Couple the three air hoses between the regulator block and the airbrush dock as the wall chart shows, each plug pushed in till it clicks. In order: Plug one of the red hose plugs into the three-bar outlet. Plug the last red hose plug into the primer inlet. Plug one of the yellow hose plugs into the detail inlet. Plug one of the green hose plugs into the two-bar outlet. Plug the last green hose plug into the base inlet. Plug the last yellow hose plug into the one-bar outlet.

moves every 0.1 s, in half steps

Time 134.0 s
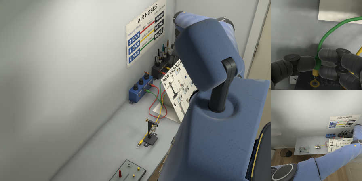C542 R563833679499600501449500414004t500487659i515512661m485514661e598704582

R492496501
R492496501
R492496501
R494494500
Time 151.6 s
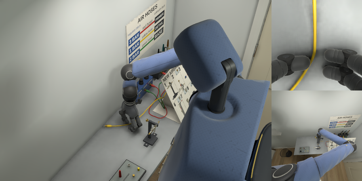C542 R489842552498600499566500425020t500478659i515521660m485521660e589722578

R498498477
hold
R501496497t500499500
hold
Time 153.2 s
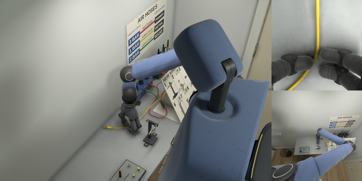C542 R489842550498600498569500428008t500483659i515513660m485514660e589722578

Rt500504500i500495500m500495500
Rt500504500i500495500m500495500
Rt500504500i500495500m500495500
Rt500505500i500495500m500495500
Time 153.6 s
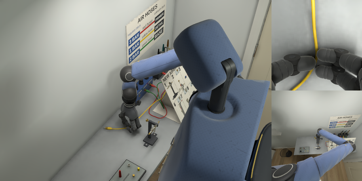C542 R489842550498600498569500428000t500487659i515509661m485508660e589722578

Rt500505500i500494500m500495500
Rt500505499
Rt500502498i500498498m500498498
Rt500510493i500491494m500491494
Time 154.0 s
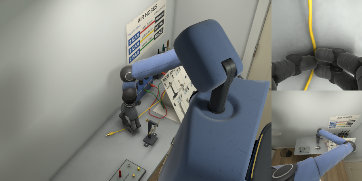C542 R489842549498600499569500428000t500489660i515506662m485506661e589722578

Rt500517488i500486491m500486491
Rt500520485i500483489m500483489
hold
hold
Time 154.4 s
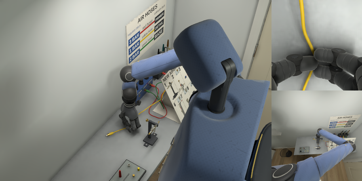C542 R489842550498600498569500428000t500490659i515505660m485505660e589722578

R504496499500498500500
R509492501500494500500
R517492505500490500500
R519494506500488500500
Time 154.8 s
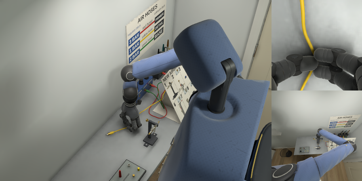C542 R490841550498600498572500430000t500490659i515505660m485505660e590721578

R521496505500488500500
R521496505500488500500
R522496507500488500500
R517496506500488500500
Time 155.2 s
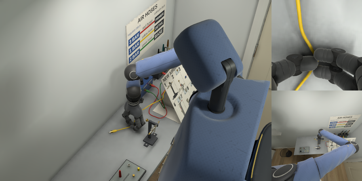C542 R495841552499600498578500437000t500490659i515505660m485505660e594718579

R511498502
hold
hold
R501496497500500500500
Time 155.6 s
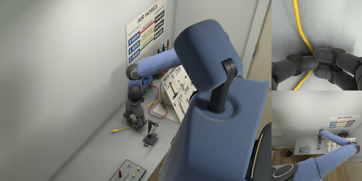C542 R496841553499600498580500439000t500490659i515505660m485505660e595717579

hold
R501496497500496500500
R499496498500490500500
R499498496500482500500
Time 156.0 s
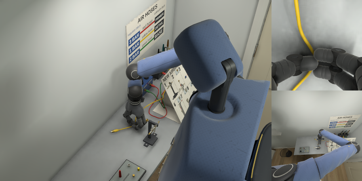C542 R496841553499600497582500442000t500490659i515505660m485505660e595717579

R498498494500476500500
R498498494502474499500
R497496497503472501500
R496496495501472502500
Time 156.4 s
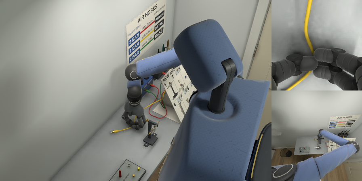C542 R495841552499600498591500458000t500490659i515505660m485505660e594717579

R498498494500474500500
R499498496502480499500
R499498496502486499500
R499496496500492500500t500515488i500489492m500488492
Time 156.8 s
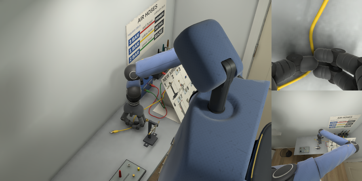C542 R495842552500600498596500473000t500490659i515505660m485505660e593718579

Rt500503494i500501496m500500496
Rt500492498i500512499m500512499
Rt500489500i500515500m500515500
Rt500487502i500516502m500516502
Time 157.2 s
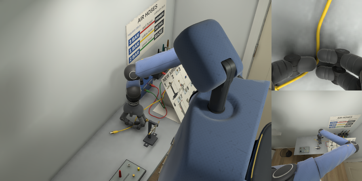C542 R495841552500600498597500474005t500485657i515513659m485513659e593718579

Ri500508501m500508501
Rt500498500i500502500m500502500
Ri500499500
Rm500499500
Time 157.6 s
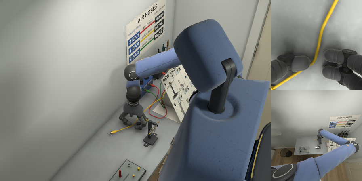C542 R495841552500600498597500474019t500478658i515520660m485520660e593718579

R501496497
R501484497
R499468496500502500500
R488466485500514500500
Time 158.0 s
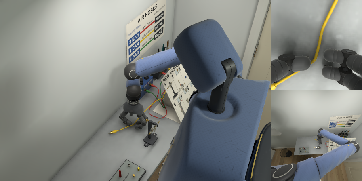C542 R495839552499600498596500473018t500479658i515520660m485520660e593717579

R473478472500528500500
R460490461500538500500
R455496459498542501500
R454498457498542501500e456520497
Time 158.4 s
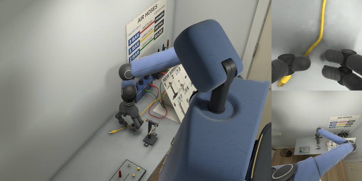C542 R487836545498600497587500450018t500479658i515520660m485520660e587722578

R460498461498538501500e453508500
R467496469500530500500e462504501
R479496478500522500500
R488496485500512500500
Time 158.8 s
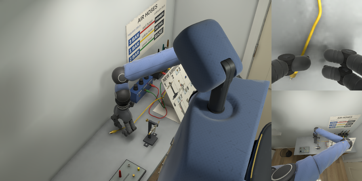C542 R480836539498600498573500432018t500479658i515520660m485520660e579723578

hold
hold
R490498502501512504500
R478500504504524505500
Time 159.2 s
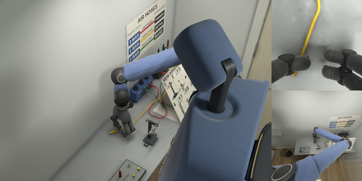C542 R478836539497600498570501428018t500479658i515520660m485520660e578724578

R468500505507532508500
R462502506510536509500
R467502504508532510500
R477500502505524509500
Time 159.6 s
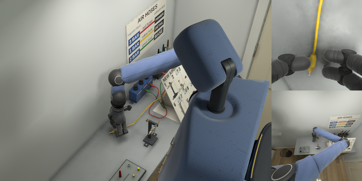C542 R471837541491600505550508414018t500479658i515520660m485520660e575727577

R490498502
hold
hold
hold
R499500498502504499500
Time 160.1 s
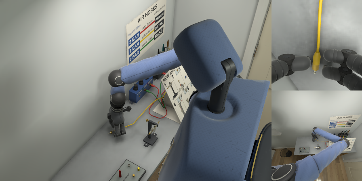C542 R469837541489599506546510412018t500479658i515520660m485520660e575728577

R497504499501508497500
R497508499501508497500
R499510498
R501510497500502500500
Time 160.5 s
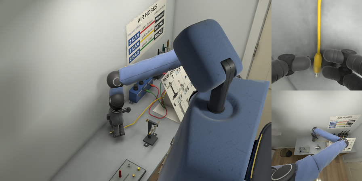C542 R469840542491599507542510410018t500479658i515520660m485520660e573729576

R501508497
R501504497
hold
hold
R499496498t500503500i500496500m500496500
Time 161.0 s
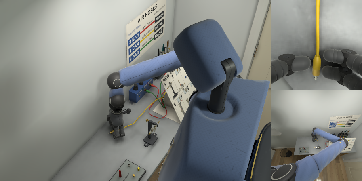C542 R469841541491599507541510410018t500479658i515520660m485520660e573730576

Rt500504500m500495500
Ri500495500
Rt500504500i500495500m500495500
Ri500495500m500495500
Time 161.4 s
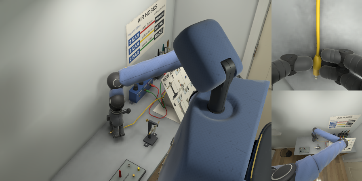C542 R469841542491599507542510410009t500483658i515515660m485515660e573730576

Rt500503500i500495500m500495500
Rt500499500i500495500m500499500
Ri500495500m500500499
Rt500503498i500498499m500497498
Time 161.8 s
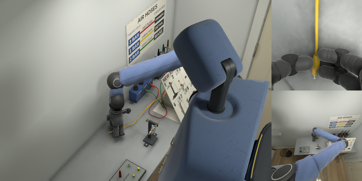C542 R469841542491599507542510410005t500483659i515510660m485513660e573730576

Rt500511494i500494496m500491495
Rt500512493i500494495
Rt500513492i500491494m500489494
Rt500514492m500488494
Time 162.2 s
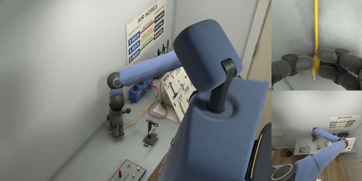C542 R469841542491599507542510410005t500484659i515510660m485513660e573730576

Ri500490494
hold
hold
R508478497503502501500
